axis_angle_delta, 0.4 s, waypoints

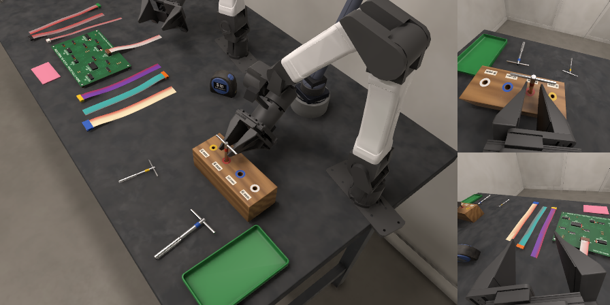R 293 -383 128, 74 56 -37, 61 -79 4, 75. L 306 104 94, 83 25 -50, 26 -96 -5, 25. Camera 554 585 737, -29 -56 -77, -89 46 0

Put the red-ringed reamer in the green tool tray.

left position: 0.0 0.4 -0.2; rotation: 0.85 0.53 0.02 0.4; gripper: 1.4
